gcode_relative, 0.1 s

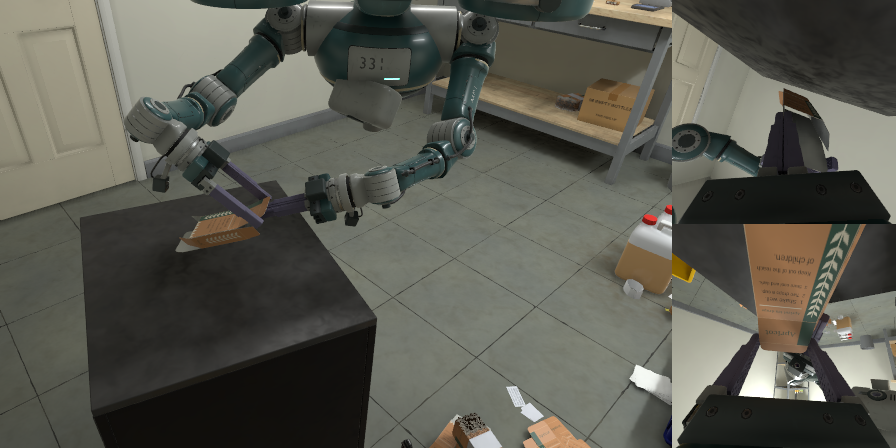R 406 -197 151, 1 74 -67, -100 0 0, 68. L 358 -203 114, 0 -95 -31, 88 14 -45, 0. Camera 1120 -28 608, -83 -4 -56, -7 100 3

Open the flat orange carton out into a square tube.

T1 G91 G1 X0.0 Y0.0 Z0.0 A0.0 B0.0 C0.0 S66.2
T2 G91 G1 X2.3 Y-0.1 Z-0.5 A0.3 B-5.4 C-1.8 S0.0
